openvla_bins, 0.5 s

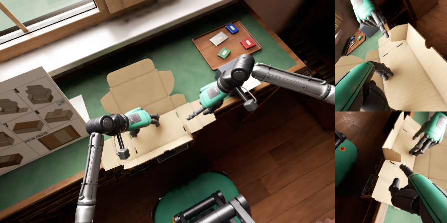R 174 -13 692, 31 28 91, -91 36 19, 0, tips 32 83 87, 28 147 93, 5 40 64, -10 37 59, -21 38 54. L -84 68 708, 5 35 93, -85 50 -14, 76, tips 14 0 124, 23 -92 125, 6 -90 124, -10 -41 64, -22 -39 59. Base. Camera 1476, -5 -36 -93

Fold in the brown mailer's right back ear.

126 63 168 179 110 142 0 128 128 128 128 128 128 128 128 128 128 128 128 128 128 128 128 128 128 128 128 128 204 128 128 128 128 128 128 128 128 128 128 128 128 128 128 128 128 128 128
